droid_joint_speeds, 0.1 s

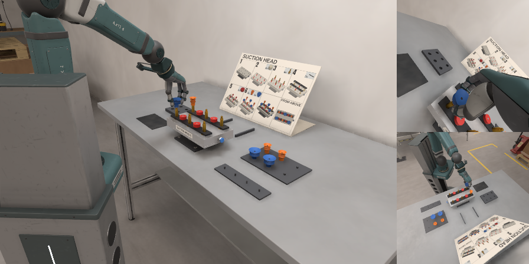R joints 38 -8 130 20 0, 404 -251 147, 0 0 -100, 79 -62 0, 27, tips 15 24 124, 24 66 125, 7 66 125. Torso joints 529. Base. Camera -639 -385 511, 90 4 -43, 4 -100 -1

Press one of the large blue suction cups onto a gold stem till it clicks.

[0.00, 0.04, 0.01, -0.04, 0.00, 0.87, 0.000, 0.000, 0.000, 0.000, 0.000, 0.000, 0.000, 0.000, 0.000, 0.000, 0.000, 0.000, 0.00]
